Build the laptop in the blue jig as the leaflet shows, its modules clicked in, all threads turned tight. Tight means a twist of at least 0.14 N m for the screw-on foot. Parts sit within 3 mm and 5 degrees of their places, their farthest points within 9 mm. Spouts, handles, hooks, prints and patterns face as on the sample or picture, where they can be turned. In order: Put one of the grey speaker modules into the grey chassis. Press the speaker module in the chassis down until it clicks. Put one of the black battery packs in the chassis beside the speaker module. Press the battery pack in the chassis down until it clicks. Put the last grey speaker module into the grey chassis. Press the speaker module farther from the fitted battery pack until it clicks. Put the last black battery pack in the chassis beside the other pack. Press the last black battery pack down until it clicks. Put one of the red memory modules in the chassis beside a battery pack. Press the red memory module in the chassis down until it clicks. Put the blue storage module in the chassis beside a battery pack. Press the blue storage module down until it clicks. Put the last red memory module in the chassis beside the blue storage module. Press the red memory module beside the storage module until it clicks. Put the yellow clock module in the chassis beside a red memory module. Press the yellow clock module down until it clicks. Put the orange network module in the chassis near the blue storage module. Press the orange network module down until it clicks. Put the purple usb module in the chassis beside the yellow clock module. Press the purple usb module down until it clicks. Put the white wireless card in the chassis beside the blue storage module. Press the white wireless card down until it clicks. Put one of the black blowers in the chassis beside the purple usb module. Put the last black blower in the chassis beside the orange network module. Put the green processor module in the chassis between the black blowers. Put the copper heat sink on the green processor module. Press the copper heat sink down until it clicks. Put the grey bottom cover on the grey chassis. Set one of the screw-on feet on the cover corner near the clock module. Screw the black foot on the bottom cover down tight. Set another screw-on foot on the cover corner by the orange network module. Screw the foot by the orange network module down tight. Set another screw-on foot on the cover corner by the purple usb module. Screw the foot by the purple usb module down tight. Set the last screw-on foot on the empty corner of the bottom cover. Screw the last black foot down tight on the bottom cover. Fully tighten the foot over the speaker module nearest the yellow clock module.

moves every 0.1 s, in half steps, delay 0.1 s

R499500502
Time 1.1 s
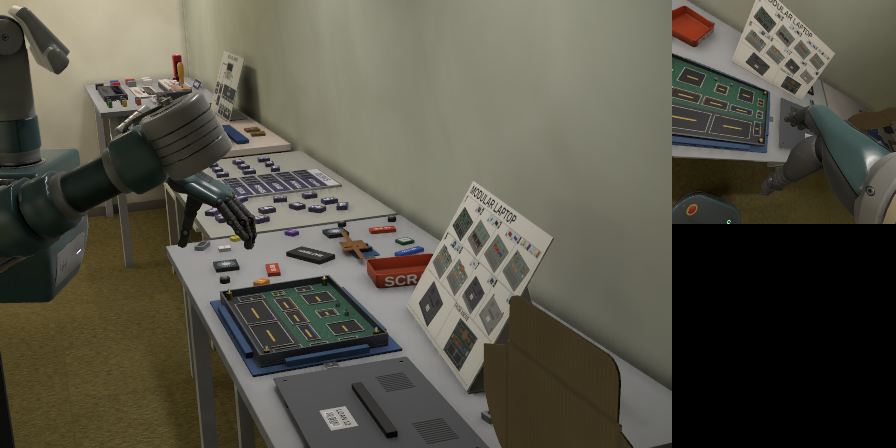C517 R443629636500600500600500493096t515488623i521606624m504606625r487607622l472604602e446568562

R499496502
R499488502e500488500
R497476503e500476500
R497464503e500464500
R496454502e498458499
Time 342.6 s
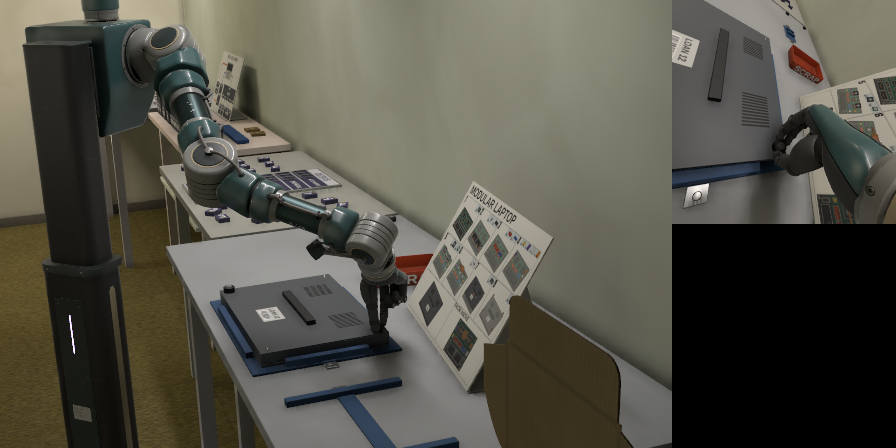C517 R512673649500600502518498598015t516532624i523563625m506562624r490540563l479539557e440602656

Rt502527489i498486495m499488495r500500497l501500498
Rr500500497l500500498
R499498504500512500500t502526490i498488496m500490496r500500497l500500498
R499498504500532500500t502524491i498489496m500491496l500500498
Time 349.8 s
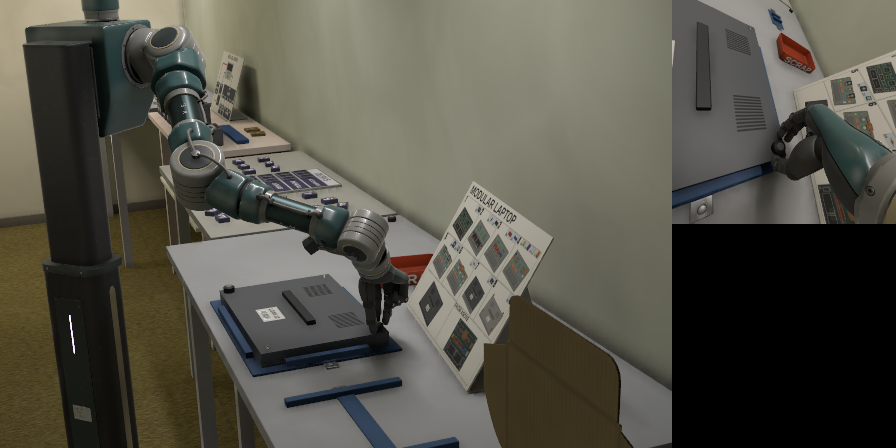C517 R512673649500600501532499595028t515525624i523568625m506568625r490540566l478539560e435603655

R497500503t500503500i500496500m500495500
Rt500503500i500496500m500496500
hold
Rt500503500i501500500
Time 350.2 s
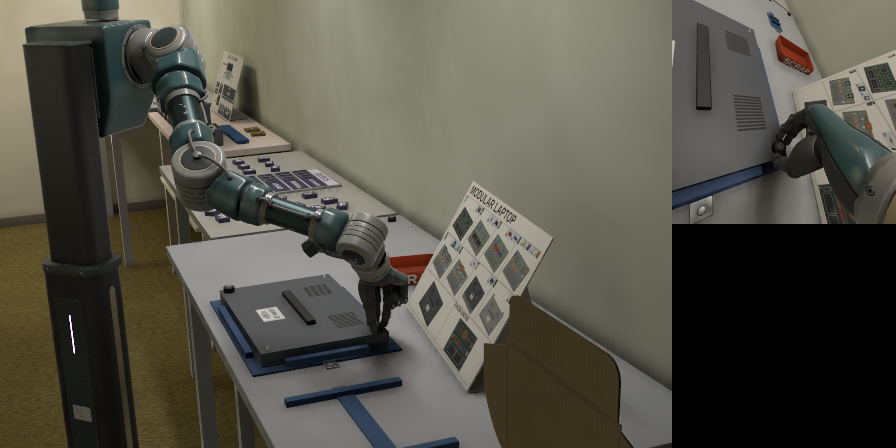C517 R512673650501600502532497595019t515529624i524563625m506562625r490540566l478539560e435603655

Rt500506499i500497499m500497499
Rt502521493i498489496m500490495r500500497l501500498
Rt504533486i497482494m499484492
Rt504531486r500500497l501500497
R497498503500512500500t504529488m499485494r500500497l501500497
R497498503500532500500t503526489i497485494m500487494r500500497
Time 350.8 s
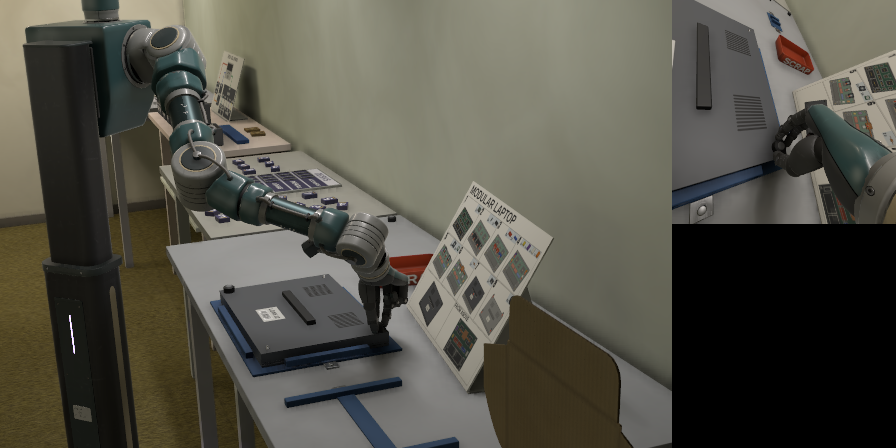C517 R512673649501600503534497594014t515532624i524562625m505560624r490540563l479539557e434603655

R497498503500548500500t503523491i497487495m500489495r500500497l500500498
R497498503500554500500t504519493i498490496m500491496r500500497l500500498
R499498502498556499500t505515495i498492497m500493497l500500498
R499498502498556499500t506513496i499493498m501494498r500501497l500501498
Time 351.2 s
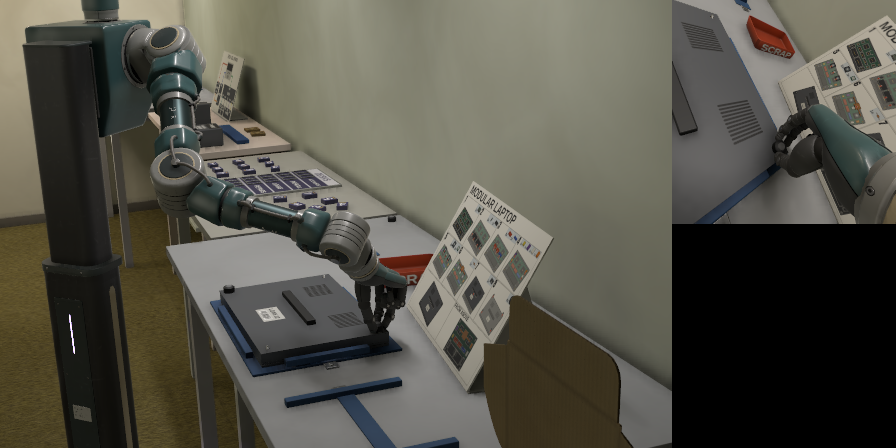C517 R512673650502600502565497576015t512531623i524561625m505561625r490540559l479540554e423607655

R499498502498548499500t506512497l500501498
R499498502500534500500i498494498l500501498
R499498502500524500500r499501499
R499498502500520500500t507512497l500501499
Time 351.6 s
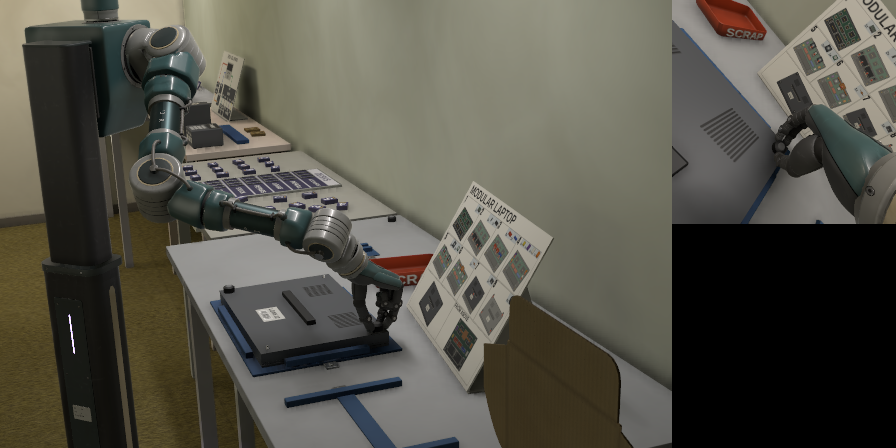C517 R512673650502600502582497557016t512531624i524561625m507562625r490541557l479541552e416608656

R499500502500520500500
R499498502500518500500t508514496i499493498m499492497r500501499
R499498502500518500500
R499500502498518499500
